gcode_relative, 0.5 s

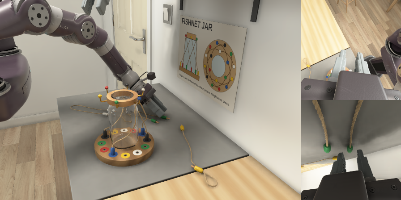R 603 -13 33, 56 -48 -67, 64 77 -1, 28. L 334 -222 447, -39 -55 -74, -82 58 0, 23. Base. Camera 235 -812 487, 34 84 -42, 93 -37 0

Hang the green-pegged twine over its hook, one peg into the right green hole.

T1 G91 G1 X0.4 Y-1.0 Z-9.7 A-0.1 B-0.1 C-0.1 S27.7
T2 G91 G1 X-0.1 Y-0.1 Z0.0
